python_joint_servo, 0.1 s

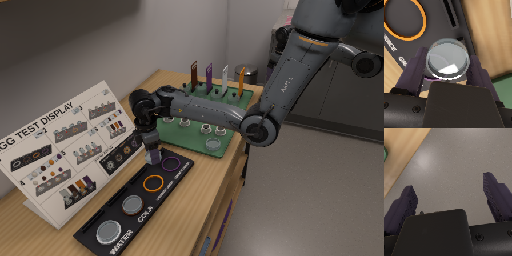R joints 17 -3 -11 80 -1 -97 12, 523 -148 92, 0 0 -100, 0 -100 0, 94. L joints 3 12 37 87 48 -100 3, 313 588 83, 0 0 -100, 100 -1 0, 57. Torso joints 607. Base. Camera -299 709 680, 71 -32 -63, -44 -89 -4
right.servo_j([0.296, -0.061, -0.187, 1.397, -0.014, -1.699, 0.211])
right.gripper.move(0.094)
left.servo_j([0.057, 0.213, 0.647, 1.517, 0.845, -1.753, 0.058])
left.gripper.move(0.057)
torso.move(0.607)
base.move(0.000, 0.000, 0.000)

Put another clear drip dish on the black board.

right.servo_j([0.296, -0.060, -0.189, 1.397, -0.014, -1.699, 0.212])
left.servo_j([0.019, 0.184, 0.767, 1.542, 0.817, -1.735, -0.029])
left.gripper.move(0.050)
